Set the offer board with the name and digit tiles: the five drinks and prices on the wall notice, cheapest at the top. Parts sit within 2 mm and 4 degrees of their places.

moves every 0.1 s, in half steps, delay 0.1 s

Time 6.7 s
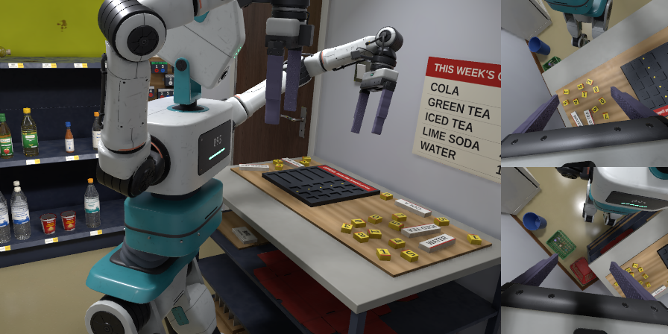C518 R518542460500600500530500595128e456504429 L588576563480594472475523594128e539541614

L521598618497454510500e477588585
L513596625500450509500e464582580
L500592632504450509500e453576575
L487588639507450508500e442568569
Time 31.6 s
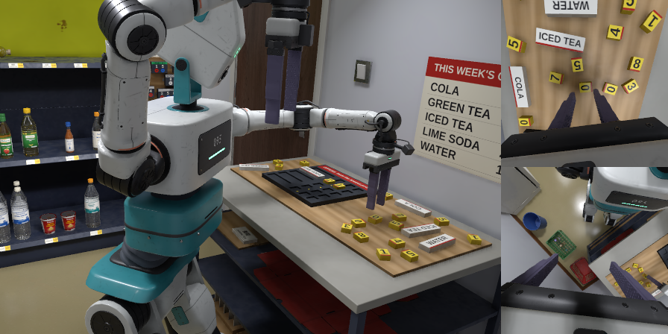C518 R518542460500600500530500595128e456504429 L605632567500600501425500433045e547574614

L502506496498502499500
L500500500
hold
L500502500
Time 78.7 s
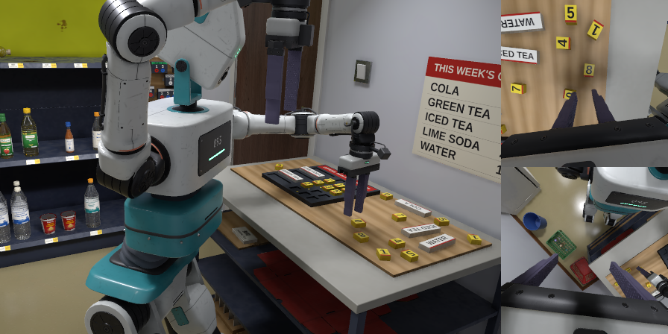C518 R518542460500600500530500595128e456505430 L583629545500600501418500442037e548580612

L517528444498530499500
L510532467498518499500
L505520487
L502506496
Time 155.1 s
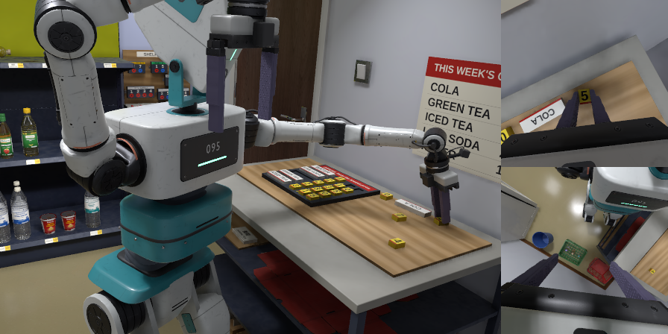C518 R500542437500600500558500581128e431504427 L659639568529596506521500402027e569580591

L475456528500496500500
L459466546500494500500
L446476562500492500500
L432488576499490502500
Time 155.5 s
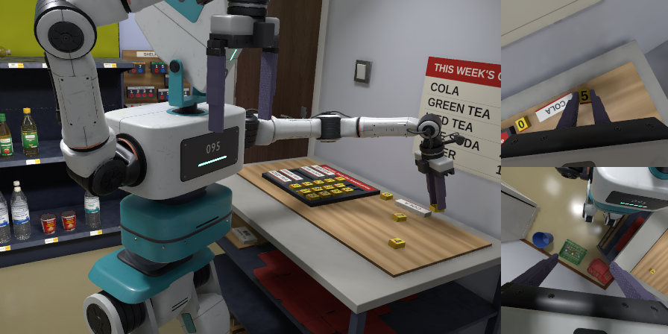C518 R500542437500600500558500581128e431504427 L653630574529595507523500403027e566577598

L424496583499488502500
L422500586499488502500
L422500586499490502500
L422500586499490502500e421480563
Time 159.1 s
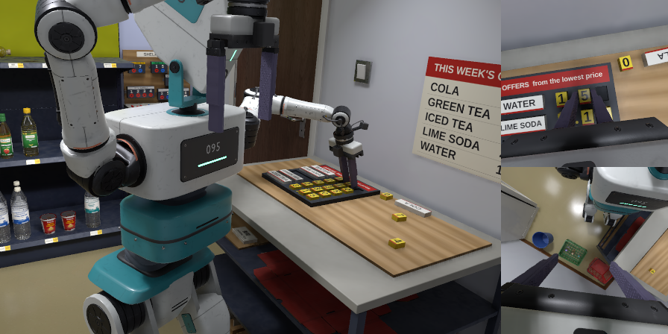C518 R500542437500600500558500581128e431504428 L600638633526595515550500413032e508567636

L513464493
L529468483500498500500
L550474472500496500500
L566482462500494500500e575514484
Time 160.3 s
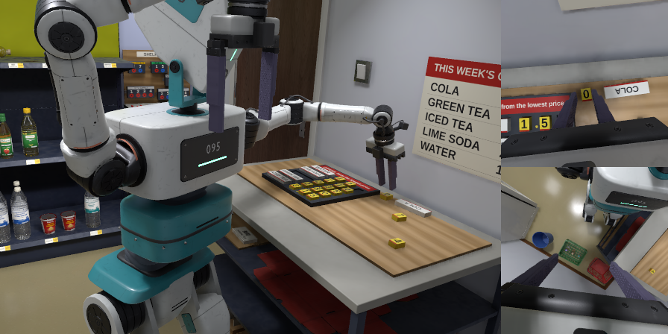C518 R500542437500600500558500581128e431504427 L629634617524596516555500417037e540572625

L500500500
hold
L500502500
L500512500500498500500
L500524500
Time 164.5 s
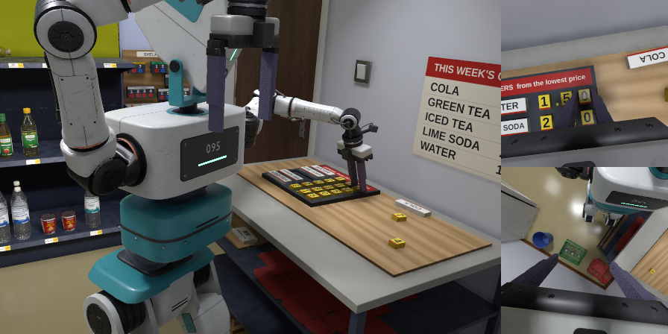C518 R500542437500600500558500581128e431504427 L605638624526595515549500413037e516567635

hold
hold
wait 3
L500486500
L501470498499502502513
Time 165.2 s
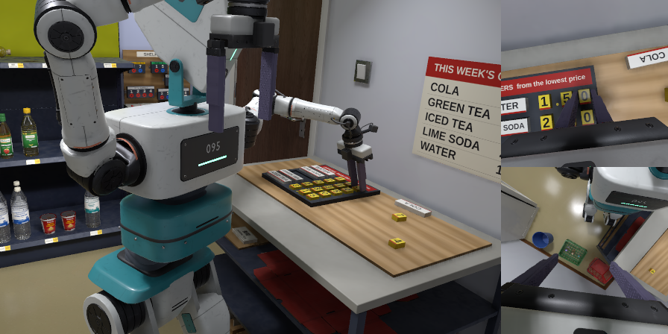C518 R500542437500600500558500581128e431504427 L605637624526595515549500413032e516567635

L509464491501512503500
L522468482500524504500
L540474471498540508500
L553480457500556509500
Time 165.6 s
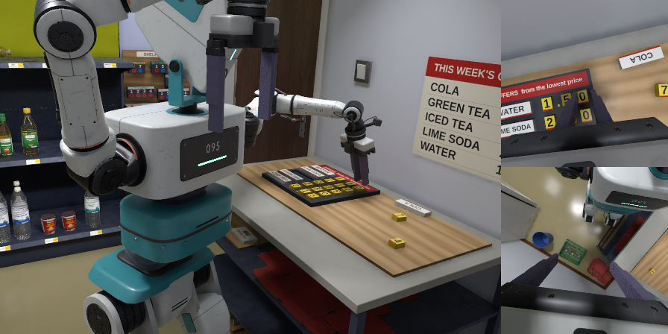C518 R500542437500600500558500581128e431504427 L608631622525596512541501409032e518567634

L564490449500570509500e569518475
L569496443499576506500e579526468
L572500442496580503500
L572500442496580500500
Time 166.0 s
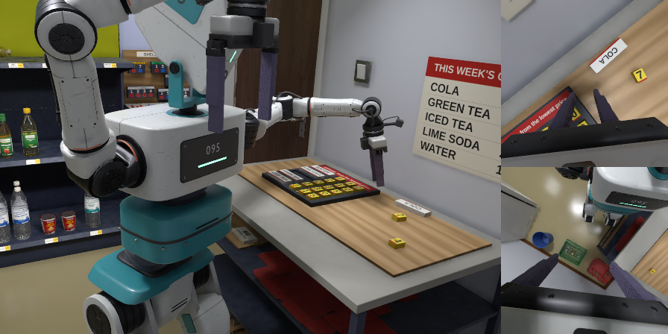C518 R500542437500600500558500581128e432505428 L621628611522598499493501400045e533571629

L572502442497580496500
L570502441496578494500
L561508450496568491500
L549518462496554491500
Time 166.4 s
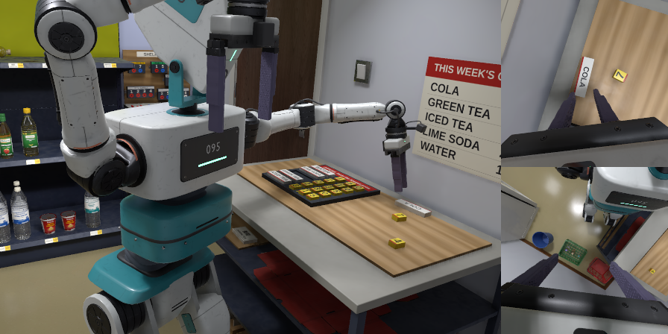C518 R500542437500600500558500581128e431504428 L638628597517597482433498426045e554574614

L534526477497536492500
L521530486498522495500
L509520496
L503508499501502498500
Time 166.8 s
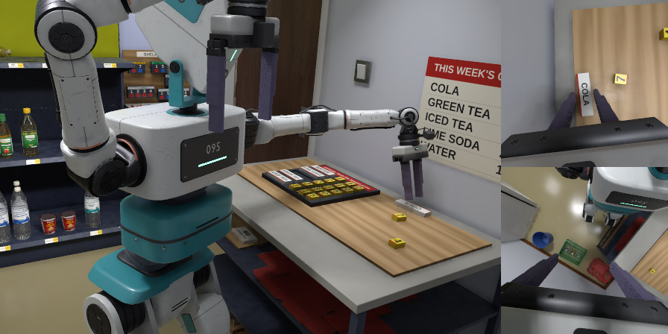C518 R500542437500600500558500581128e431504428 L644633592516596475417499444045e558576609

hold
hold
L499512502
L497522501
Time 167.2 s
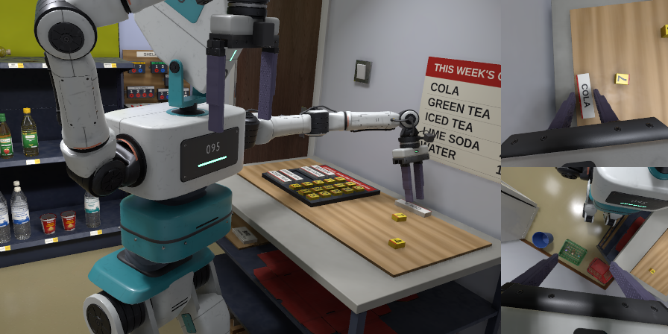C518 R500542437500600500558500581128e431504428 L644635592516596475417500444045e558576609

L498526499
L500524500500500500460
L500516500500500500460
L500506500500500500460
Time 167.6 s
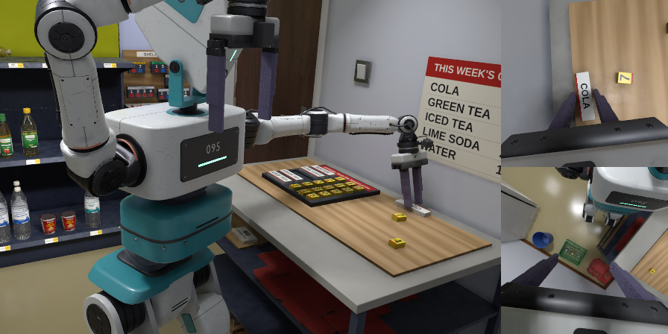C518 R500542437500600500558500581128e431504428 L644640592516596476417500444045e558577610

hold
L500500500500500500463
hold
hold
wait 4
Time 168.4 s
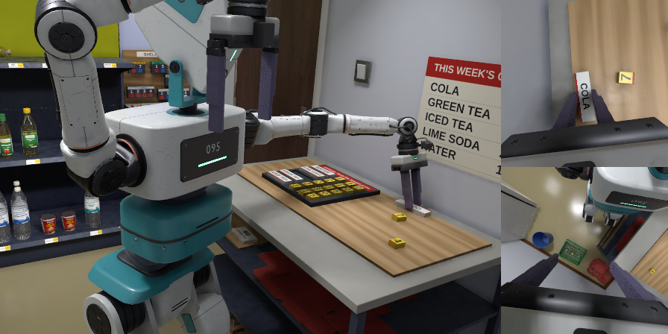C518 R500542437500600500558500581128e431504428 L644640592516596476417500444035e558578610

L500480500
L499460502500498500500
L488452510500488504500
L475454519500476509500
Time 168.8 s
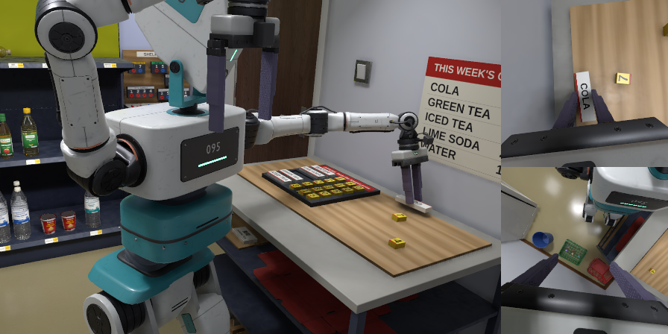C518 R500542437500600500558500581128e431504428 L644635592516596476418500443035e558577610

L457460532500460513500
L442468544502444519500
L430478554503432521500
L421486558503424521500
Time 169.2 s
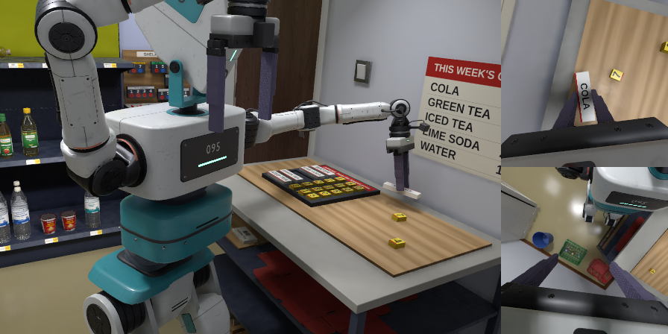C518 R500542437500600500558500581128e431504428 L633627600513598482443493418035e552574616

L418492559503420520500
L418494559504420518500
L418496559507418517500e442490535
L419498558508418515500e442494531
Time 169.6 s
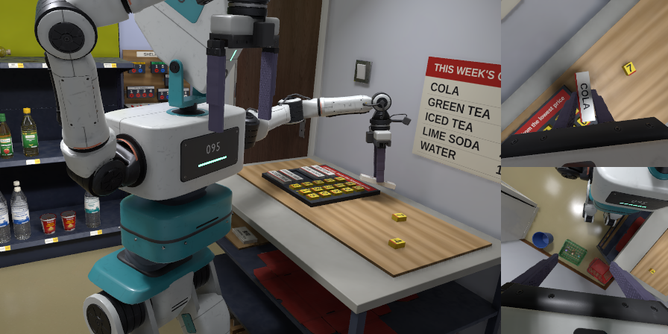C518 R500542437500600500558500581128e432504428 L616625613507599492500492400035e539571626

L419498558509418513500e446494526
L419498558510418512500
L419500558512420508500
L421502558512420506500
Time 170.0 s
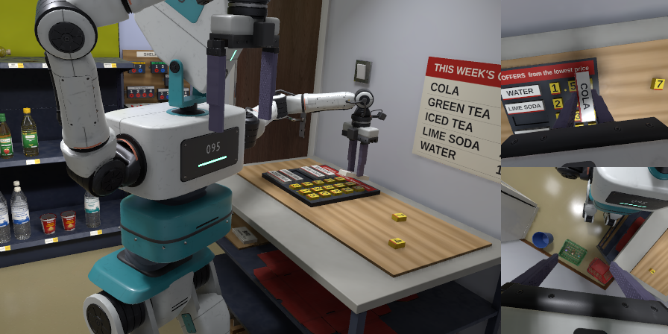C518 R500542437500600500558500581128e432504428 L598625626501600502558501419035e525569632

L421502558513418505500e441490515
L421502558516418504500e440494512
L420504560518420500500
L420506560519420498500
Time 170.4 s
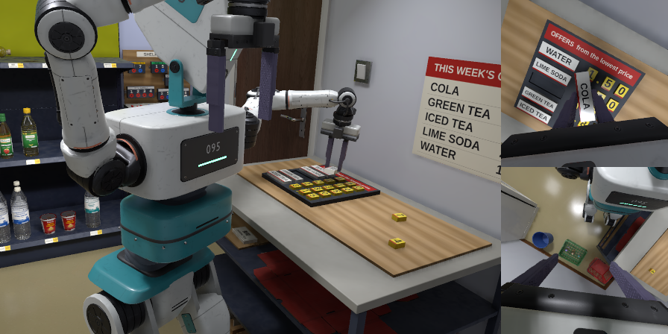C518 R500542437500600500558500581128e431504427 L578626641494599513596510475035e508566636

L420508560521420495500
L421510558521422495500e439492500
L430512550519432494500e451502500
L444518539514446494500e456500498
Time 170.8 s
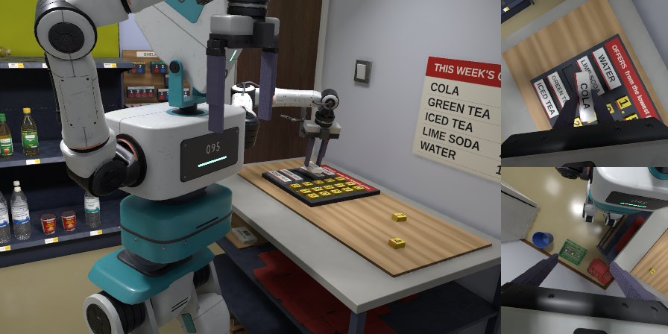C518 R500542437500600500558500581128e431505428 L562628653488597522595505532035e495564637

L464524527512464495500e474498498
L478524516508478497500e485502499
L490514506503490499500
hold
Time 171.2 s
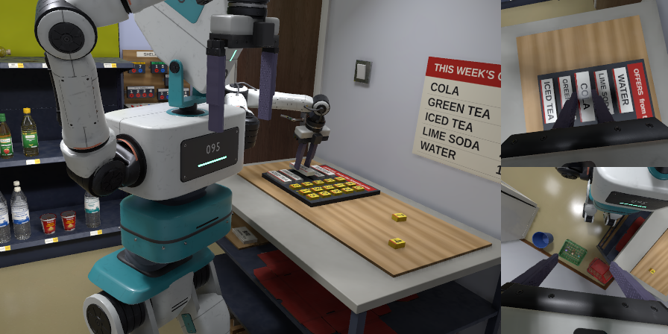C518 R500542437500600500558500581128e431505428 L556632657485596526587500550035e491564636

L500500500
hold
L502502501
L502508501
L503516499
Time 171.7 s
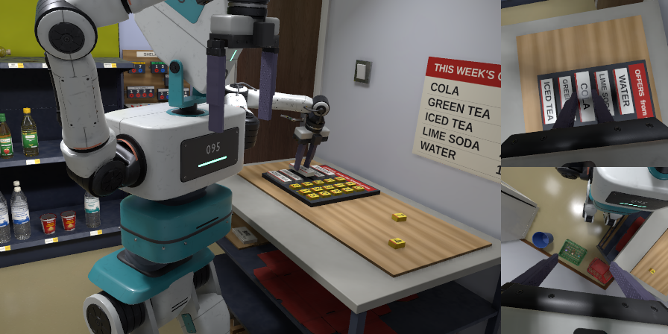C518 R500542437500600500558500581128e431505428 L556633657485596525587500549035e491564636

L503518499
L503516499
L500514500
L498512499
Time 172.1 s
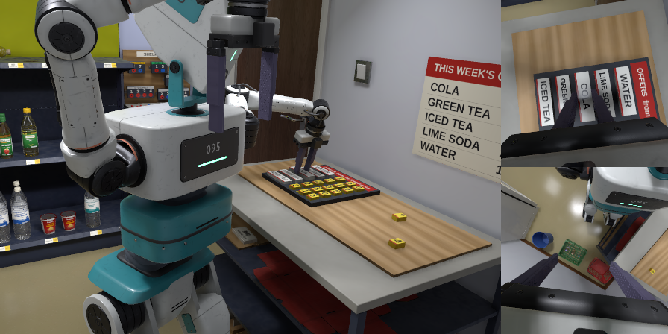C518 R500542437500600500558500581128e431505428 L556637657485596525587500549035e492565636

L500508500
hold
L500500500
hold
L500500500500500500510
L500500500500500500505
hold
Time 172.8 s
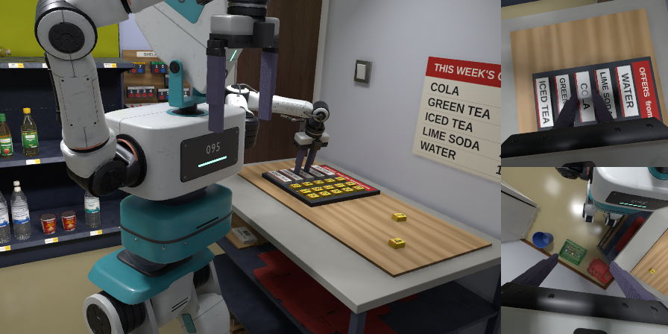C518 R500542437500600500558500581128e431505428 L556638657485596525587500549035e492565636

hold
hold
hold
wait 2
L500484500
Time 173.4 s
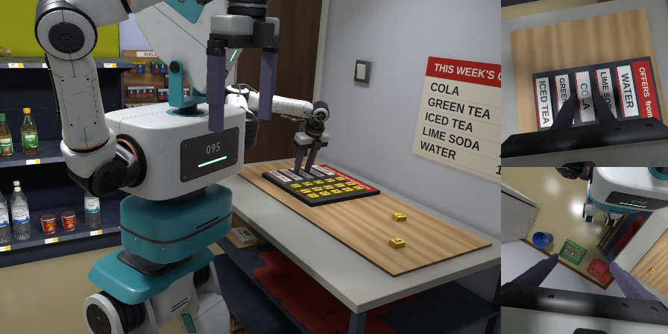C518 R500542437500600500558500581128e431505428 L556638657485596525587500549040e492565636

L500464500
L496440494499500497500e490488497
L491420487496500495540e486492497
L481412468489500495540
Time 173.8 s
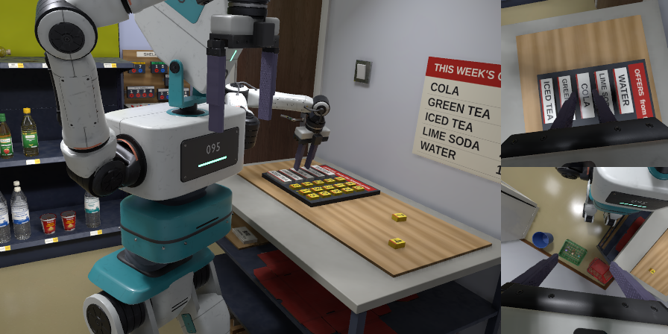C518 R500542437500600500558500581128e432505428 L556628656486596525587500549040e489563636

L470414449484500492540
L461424431480500490540
L457436422477500488540e449508490
L458454427477500488540e454516490
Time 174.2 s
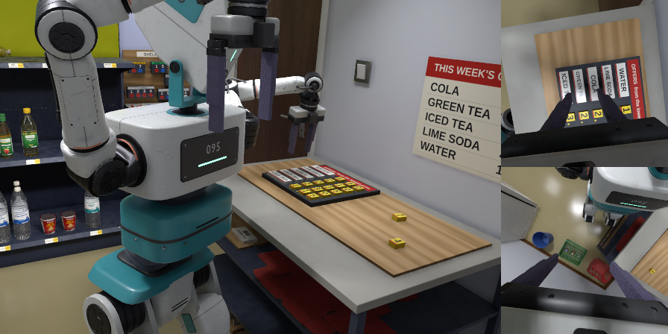C518 R500542437500600500558500581128e432504428 L549610644493599513587499549080e479562634

L466468440480500490540e469534495
L476480459485498495540e488538501
L487492478490498497527e499528502
L494498490496500500500e504514502
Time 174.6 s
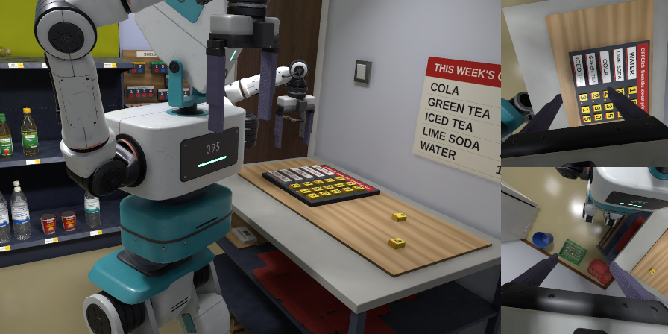C518 R500542437500600500558500581128e431505428 L543604633500600501587499550120e474569633

hold
hold
hold
hold
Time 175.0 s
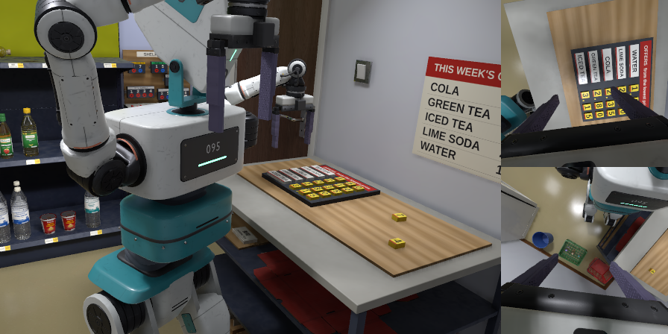C518 R500542437500600500558500581128e431504427 L542604632500600500587500549128e475569633

hold
hold
hold
hold
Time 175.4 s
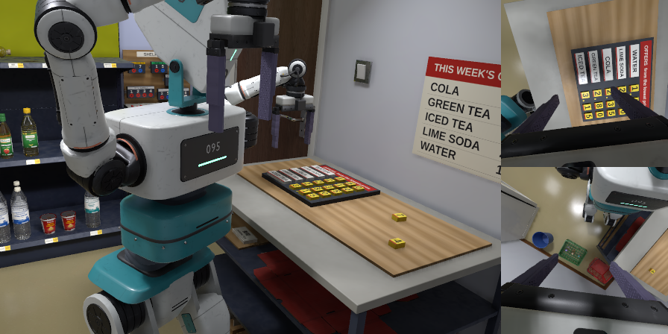C518 R500542437500600500558500581128e431504427 L542604632500600500587500549128e475569634

hold
hold
hold
hold
